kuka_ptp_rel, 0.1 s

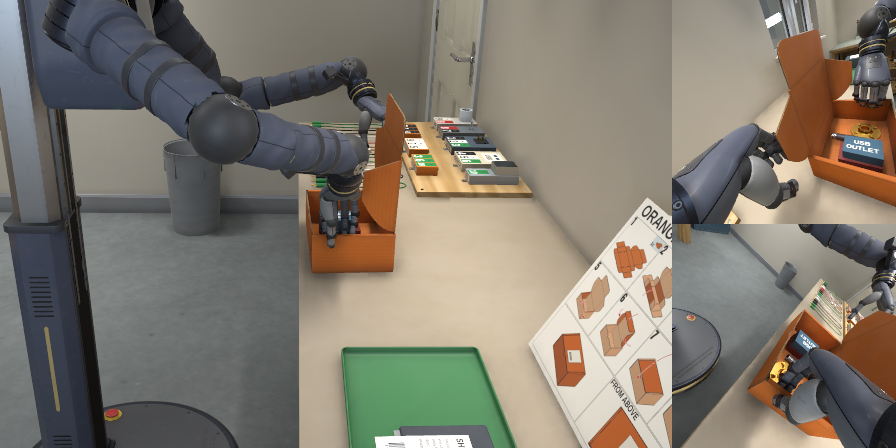R joints 63 43 -92 93 98 -47 -57, 460 -120 911, 2 -5 -100, -8 100 -5, 3, tips 16 36 124, 21 55 125, 5 54 125, -13 53 122, -28 51 109. L joints 27 23 -7 80 69 -78 -34, 573 193 983, -10 -38 -92, -72 67 -20, 30, tips 15 -24 124, 21 -69 125, 4 -69 125, -13 -70 121, -27 -71 110. Torso joints 834. Base. Camera 385 -1423 1505, 6 92 -40, 100 -5 3

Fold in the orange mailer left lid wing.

R: GRIP(0.0)
L: PTP_REL {A1 0.08, A2 -0.07, A3 -0.05, A4 -0.18, A5 -0.04, A6 0.06, A7 -0.08}
L: GRIP(30.1)
